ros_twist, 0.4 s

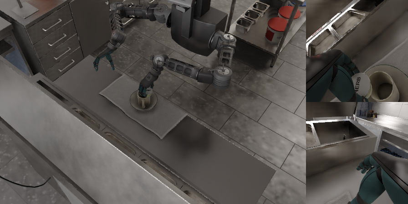R 559 -303 1049, 36 33 -87, 68 -74 0, 92, tips 15 -7 124, 22 100 126, 4 100 125, -13 100 122. L 522 12 1030, 1 -1 -100, -99 17 -1, 57, tips 15 -7 125, 21 -78 125, 4 -79 126, -13 -73 122. Camera 1386 809 2436, -46 -40 -79, -63 77 -2

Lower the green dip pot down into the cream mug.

right_twist: {linear: {x: 0.000, y: 0.000, z: 0.000}, angular: {x: 0.00, y: 0.00, z: 0.00}}
right_gripper: {position: 0.093}
right_thumb: {thumb_x: 0.000, thumb_y: 0.000, thumb_z: 0.000}
right_index: {index_x: 0.000, index_y: 0.000, index_z: 0.000}
right_middle: {middle_x: 0.000, middle_y: 0.000, middle_z: 0.000}
right_ring: {ring_x: 0.000, ring_y: 0.000, ring_z: 0.000}
left_twist: {linear: {x: -0.014, y: -0.073, z: -0.082}, angular: {x: 0.00, y: 0.00, z: 0.00}}
left_gripper: {position: 0.042}
left_thumb: {thumb_x: 0.000, thumb_y: 0.000, thumb_z: 0.000}
left_index: {index_x: 0.000, index_y: 0.000, index_z: 0.000}
left_middle: {middle_x: 0.000, middle_y: 0.000, middle_z: 0.000}
left_ring: {ring_x: 0.000, ring_y: 0.000, ring_z: 0.000}
